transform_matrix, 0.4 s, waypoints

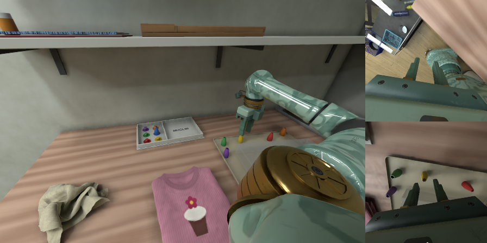R 201 -653 69, 1 0 -100, -46 -89 -1, 36. L 402 199 134, 0 0 -100, -34 -94 0, 34. Base. Head -60 31. Camera 180 -78 424, 43 -74 -52, -87 -50 0
right matrix: 0.887 -0.461 0.005 0.201 -0.461 -0.887 0.004 -0.653 0.002 -0.006 -1.000 0.069; gripper: 0.036
left matrix: 0.939 -0.344 0.002 0.402 -0.344 -0.939 -0.003 0.199 0.003 0.002 -1.000 0.134; gripper: 0.034
base: 0.000 0.000 0.000
head: -1.048 0.543

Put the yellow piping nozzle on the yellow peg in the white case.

right matrix: 0.887 -0.462 0.003 0.209 -0.462 -0.887 0.005 -0.655 0.000 -0.006 -1.000 0.023
